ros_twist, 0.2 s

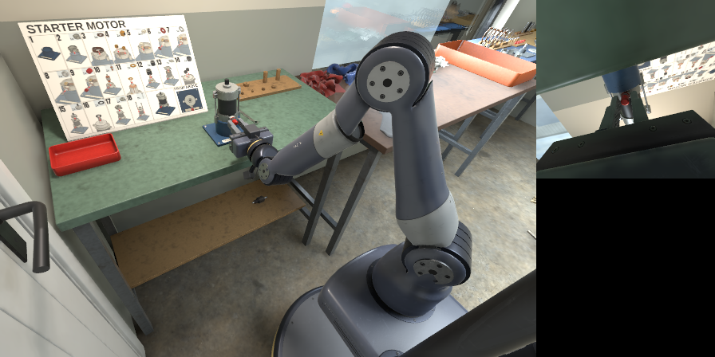R 617 176 916, 100 0 1, 0 100 0, 21. Base. Camera 2 481 1353, 59 -43 -69, -51 -85 9

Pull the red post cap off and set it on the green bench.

twist: {linear: {x: 0.004, y: 0.000, z: 0.000}, angular: {x: 0.00, y: 0.00, z: 0.00}}
gripper: {position: 0.008}
cmd_vel: {linear: {x: 0.000, y: 0.000}, angular: {z: 0.00}}
